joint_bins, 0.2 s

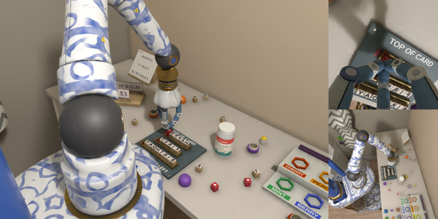R joints -37 44 -40 120 50 34 73, 451 28 787, 0 -1 -100, -35 -94 1, 0, tips 0 -7 148, 7 4 147, -6 4 148. Torso joints 507. Base. Camera -235 -273 1361, 75 34 -56, 42 -91 0

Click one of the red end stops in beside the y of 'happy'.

129 129 129 128 129 127 127 0 128 129 128 128 128 128 128 127 128 128 128 128 128
